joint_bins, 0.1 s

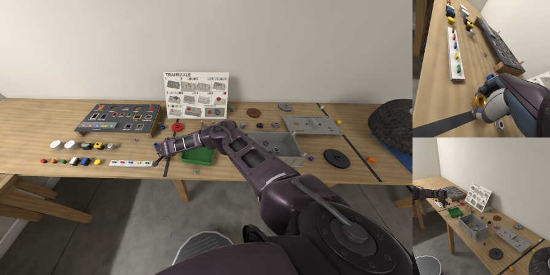R joints 70 8 -113 63 42 -35 67, 571 52 31, 0 0 -100, 92 40 0, 17, tips 13 25 104, 20 55 105, 5 55 105, -8 33 49, -18 34 44. Torso joints 805. Base. Head -20 50. Camera 124 -27 672, 60 -22 -77, -34 -94 0

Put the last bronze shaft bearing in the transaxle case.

136 132 129 139 132 122 128 7 128 128 128 128 129 128 128 129 128 128 128 128 128 128 128 128 128 128 128 128 128
